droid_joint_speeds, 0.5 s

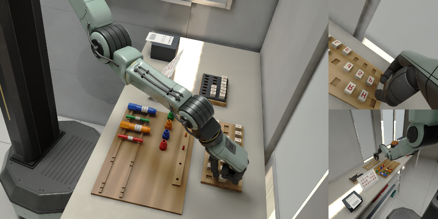R joints 24 45 47 21 -61 -36, 801 -229 40, 0 0 -100, 99 13 0, 10, tips 19 36 149, 21 76 150, 8 52 89, -13 48 79. Torso joints 638. Base. Camera 767 -869 805, -20 72 -67, 93 36 11

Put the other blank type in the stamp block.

[0.00, 0.00, -0.03, 0.01, 0.02, -0.01, 0.95, 0.000, 0.007, 0.000, 0.000, -0.007, 0.001, 0.000, 0.000, 0.000, 0.000, 0.000, 0.000, 0.000, 0.000, 0.000, 0.000]
